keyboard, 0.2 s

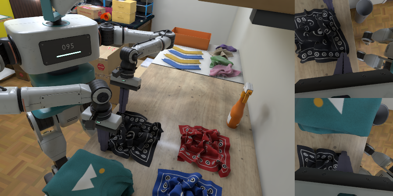R -116 592 484, 0 100 0, -94 0 33, 0. L -69 573 693, -8 97 -21, -94 0 34, 2. Base. Camera 1466, 5 58 81, 100 -9 0

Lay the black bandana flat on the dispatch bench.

L> d8 r1 w18 k2 j1 x2
